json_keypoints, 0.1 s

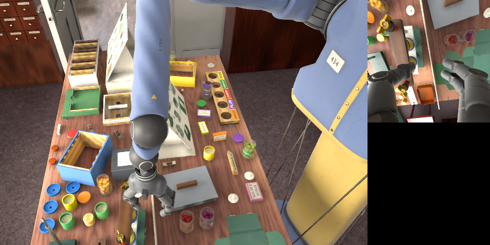R 754 -21 1050, 1 0 -100, -88 48 -1, 63, tips 0 -43 176, 15 42 178, -15 42 178. Base. Camera 856 487 1956, -27 -64 -72, -92 39 0
{"arm": {"points": [753.0, -20.9, 1169.7, 790.4, -41.2, 1050.1, 717.5, -1.6, 1049.4], "thumb": [0.0, -43.4, 176.3], "index": [15.2, 42.1, 177.6], "middle": [-15.2, 42.1, 177.6]}, "base": [0.0, 0.0, 0.000]}

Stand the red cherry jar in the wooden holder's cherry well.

{"arm": {"points": [739.0, -19.4, 1155.8, 779.6, -29.2, 1035.9, 698.3, -11.1, 1035.8], "thumb": [0.0, -43.7, 176.3], "index": [15.2, 42.4, 177.7], "middle": [-15.2, 42.4, 177.7]}}
